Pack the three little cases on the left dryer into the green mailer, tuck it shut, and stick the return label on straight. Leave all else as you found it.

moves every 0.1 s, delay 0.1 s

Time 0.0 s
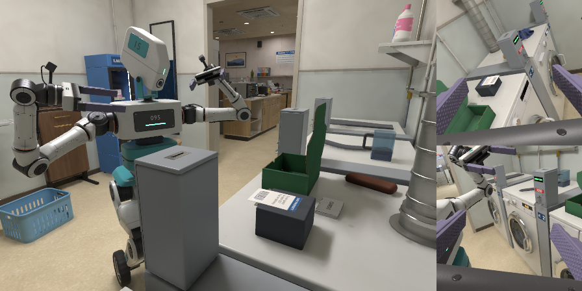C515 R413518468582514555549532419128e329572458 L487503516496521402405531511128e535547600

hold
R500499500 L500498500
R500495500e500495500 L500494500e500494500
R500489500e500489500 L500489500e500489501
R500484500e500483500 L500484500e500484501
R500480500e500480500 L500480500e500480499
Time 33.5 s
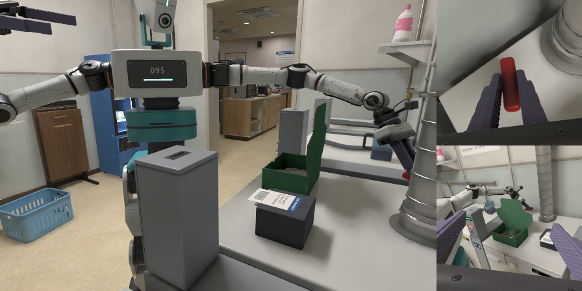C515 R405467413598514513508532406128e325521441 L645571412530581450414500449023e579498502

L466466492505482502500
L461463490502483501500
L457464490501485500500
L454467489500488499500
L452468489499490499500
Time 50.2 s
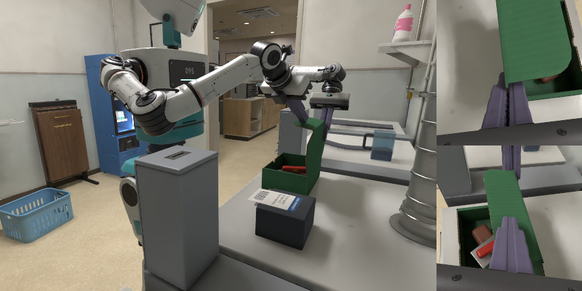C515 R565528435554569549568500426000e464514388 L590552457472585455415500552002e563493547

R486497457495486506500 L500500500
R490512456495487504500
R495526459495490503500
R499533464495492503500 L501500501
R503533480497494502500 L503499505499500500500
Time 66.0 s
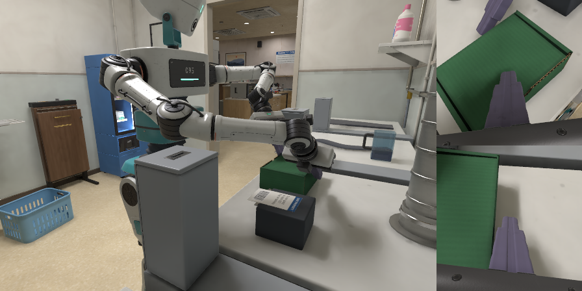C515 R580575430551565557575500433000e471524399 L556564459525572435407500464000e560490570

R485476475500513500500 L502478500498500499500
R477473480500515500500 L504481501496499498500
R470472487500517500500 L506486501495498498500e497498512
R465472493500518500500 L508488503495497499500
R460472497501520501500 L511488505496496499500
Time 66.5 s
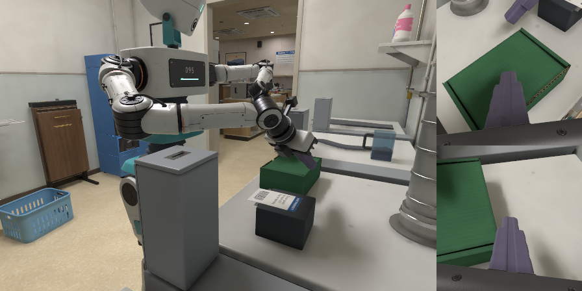C515 R566560420566565538551499414000e448518381 L559555460528566431408500462000e558488576

R461474500501519500500 L512490506498495499500
R468478500501516499500 L511491506499495499500
R480488500501511500500 L508494505
R492495500 L504497502
hold
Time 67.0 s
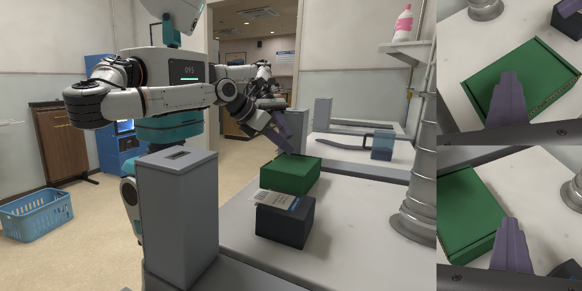C515 R552551420574564521527499404000e433513375 L564551462533564431410500456000e557488580

hold
hold
hold
B500500499
B497500489
B492500472
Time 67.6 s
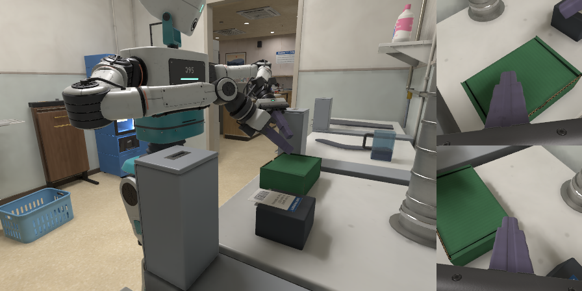C515 R551551420574564521528500404000e432513375 L564551462533565431410500457000e557488578

B488500459
R498499499 B488501458
B491501469
R501501501
R502501501
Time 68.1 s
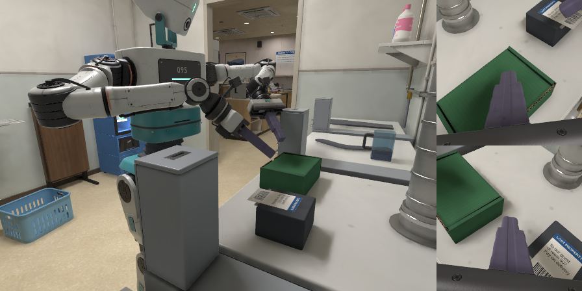C515 R535551410576564512516500401000e413513380 L553551450524565428405500468000e561488568

hold
hold
hold
R499502498494500500540 L504498502
R498504496487500501540 L509496504501500501500
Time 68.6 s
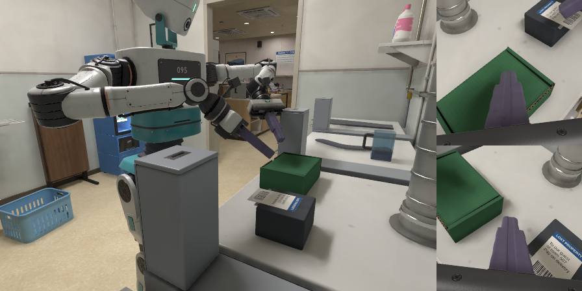C515 R536551410576564512516500401000e413513380 L553551450524565428405500468000e561488568

R496506495481499502540 L514494507502500501500
R493508493476498503540 L518492508502501501500
R491510492473497504540 L520492508502502501500
R490512491473495505535 L521493507501502500500
R487513490474494506500 L521496507501503500500
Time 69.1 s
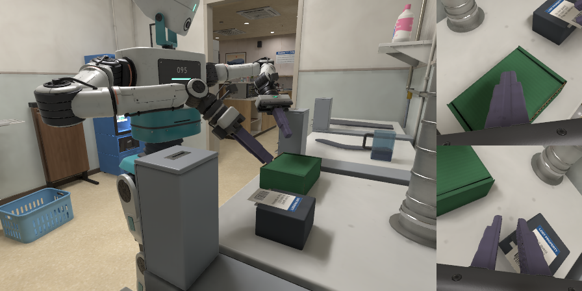C515 R533555407573568489519464409034e417512380 L561547454522567429405499470000e559485574

R485514489475493506500 L520497507501504501500
R483515489476492507500e500496499 L521498506502504500500e497495506
R481516488477491509500 L521500506502504500500e498496502
R479516486478489509500 L521502506502504500500e499498501
R477516486479488509500 L520504507503505500500e500500499
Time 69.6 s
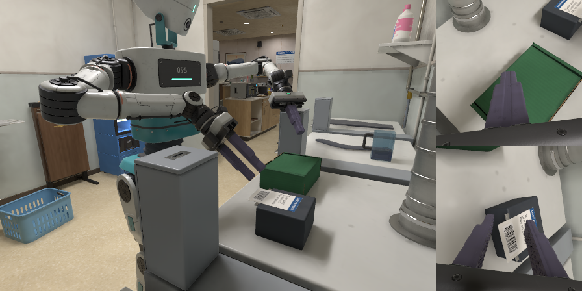C515 R523564400567565466541428443047e416511380 L574546458516569430403499477000e557484578

R479512488483490507500 L516504505503504500500e500498500
R484509492488493504500 L511503504502503500500
R492505496494496502500 L506502502
hold
hold
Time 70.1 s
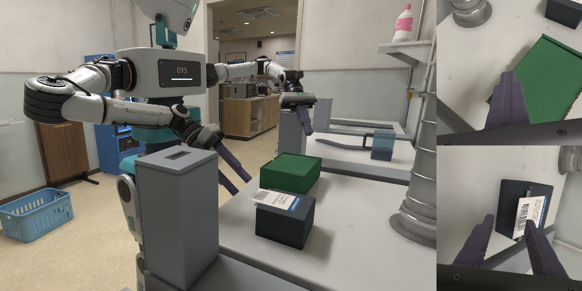C515 R515569395567562460553422468047e410510379 L580548460512572431402499483000e557484578

R500500500
R501500499
R506501496500501500500
R512502492500502500500
R517501490
R519500488500501500460
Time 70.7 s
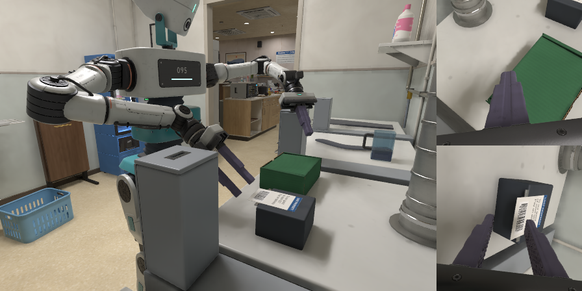C515 R519569393566563459553422467047e414511380 L580548460512572431402500482000e557484578

R517499490500501500460
R512499493500500500460
R506499497
R501500499500500500460
R502497498500500499475
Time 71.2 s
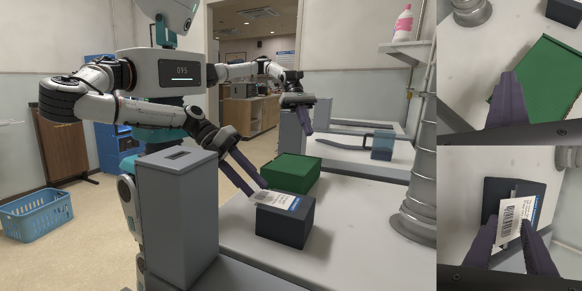C515 R524570389565564459554423466025e417510380 L580548460512572431402500482000e557484578

hold
hold
R499508500
hold
hold
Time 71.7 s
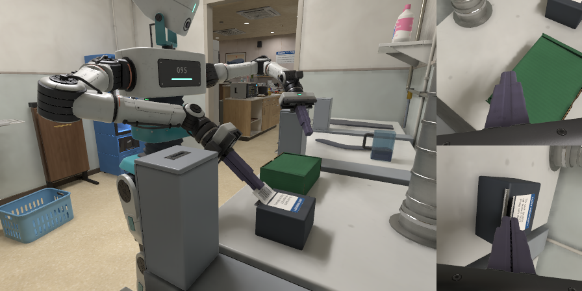C515 R525567389567561458552421467000e417510380 L580548460512572431402500482000e557484578

R499499500
R501487499502501502500
R503469498e502480497 L500499500
R505457497
R507460501
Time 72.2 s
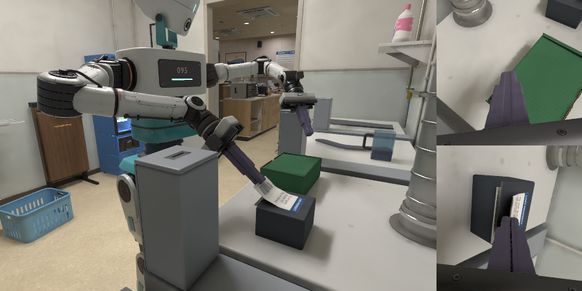C515 R526560388566563458553422466000e417506379 L580548460512572431402500482000e557484578

R510469507501500501500
R515479519501501502500
R520487531501501502500
R524493542501500502500e548493515
R527496549501500502500
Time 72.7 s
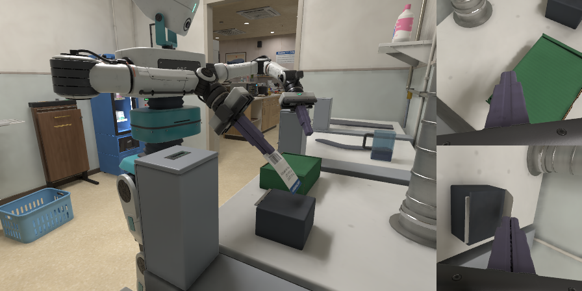C515 R533545396564565459554424465000e428498381 L580548460512572431402500482000e557484578

R528498553501501501500
R527499554
R527500554500501500500
R526501553
R525502552
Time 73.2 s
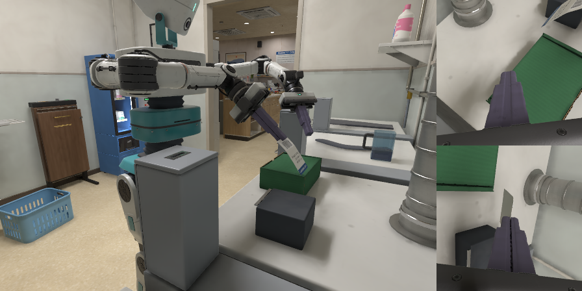C515 R548544424562567459555426463000e457497396 L580548460512572431402500482000e557483578

R524503549500501499500
R520503543
R516503535499500499500
R511503524499500499500
R506502514
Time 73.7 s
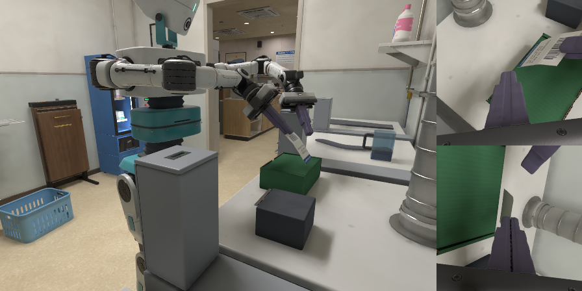C515 R560545449561566457554425462000e475498417 L580548460512572431402500482000e557483578

R503501506
hold
hold
hold
R500505500 L499503498
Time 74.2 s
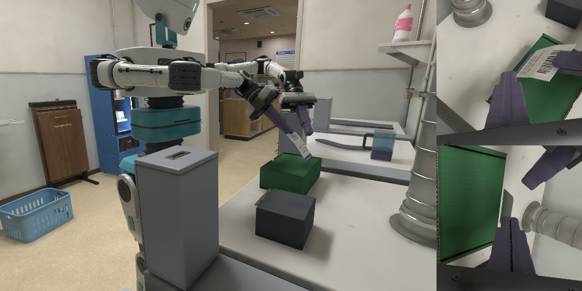C515 R562546453562566457554425463000e477499421 L580548460512572431402500482000e557483578

R500510500 L498506495
R500515500 L497509492
R499519501 L496511491
R495520504 L496512490
R492518506 L496512490
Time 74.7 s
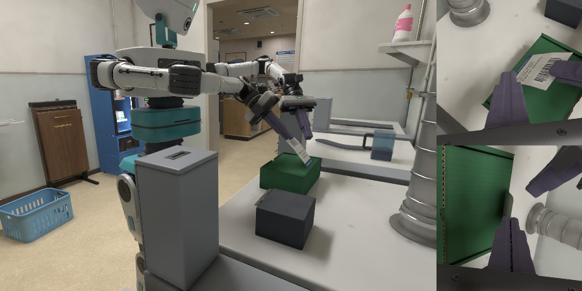C515 R562553453562566457554425463000e477503421 L579552456512572431402500482000e559483573

R491519506 L496512490
R492519505 L496512490
R494520504 L495513490
R496518503 L495514489
R498514501 L492517486
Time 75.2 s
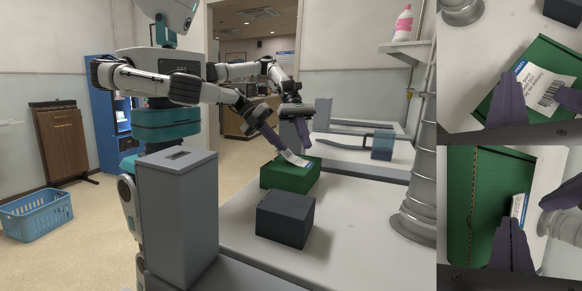C515 R558563456562565457554424463000e477507422 L577558451512572431402500482000e561484568

R499509500 L489520484
L490519488
R499502500501500500514 L494516493
L498512497
L500508499
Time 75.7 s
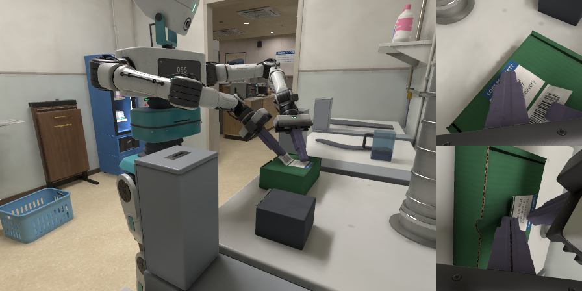C515 R557566457562565457553424463000e476509423 L572568445512572431402500482000e563489559

L500506501
hold
hold
hold
hold
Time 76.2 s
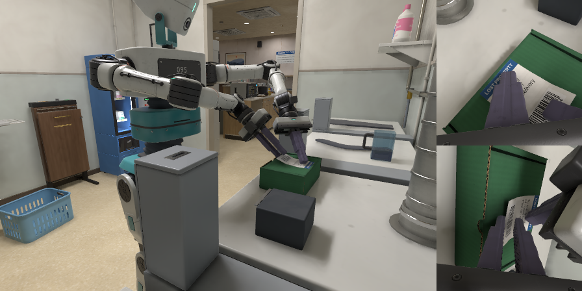C515 R557567457562566457554424462014e476509422 L572569444512571431402500482000e563490560

hold
hold
R502501499
hold
hold
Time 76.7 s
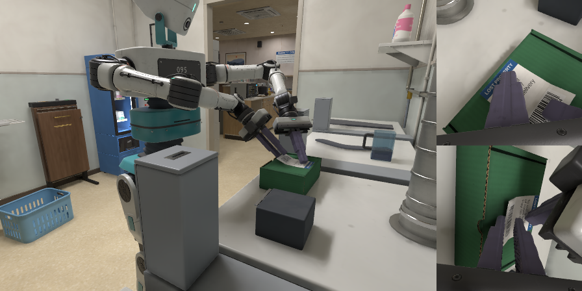C515 R557567457562566457554425462014e476509422 L572569444512571430402500482000e563490560

R496498494
R489496486
R482496474
R479496466 L500505501
R485493469502499499500 L498500502e500494497
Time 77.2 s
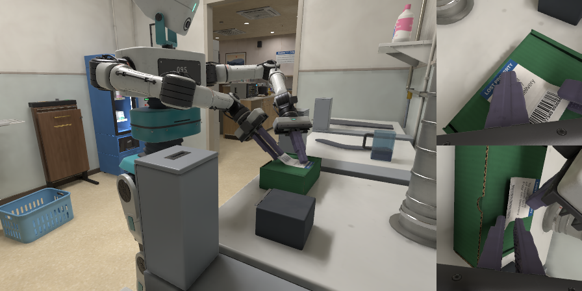C515 R550565446563565457553424462014e470507411 L572569444512571431402500482000e563490560

R493490478505498497500 L495494504e499492502
R496489482507499497500 L487493509501500500500
R496489483507499497500 L482498514
R497488483507498497500 L486506510
R497490482507498497540 L493511504
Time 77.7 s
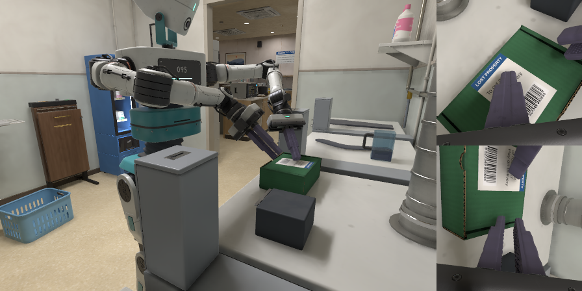C515 R547560437567566466551426456014e460505400 L566567449512572432402500482000e562489563

R497490482507499498540 L497510501
R496489483507498498540 L499505501
R496489483507498498540 L497500503
R496490482507498498533 L493494505
R496489483508499498500 L486493509
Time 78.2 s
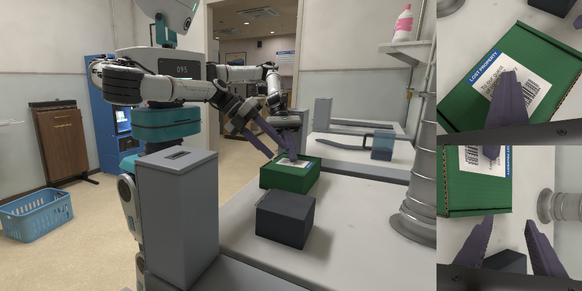C515 R545554427571567478549430448054e446503389 L564569450512572432402500482000e562491565

R496489483508499499500 L481498513e497500513
R496489483507498499500 L484506511
R496489482507498499500 L492512506
R496490482508498500500 L498510501
R496490484507499500500
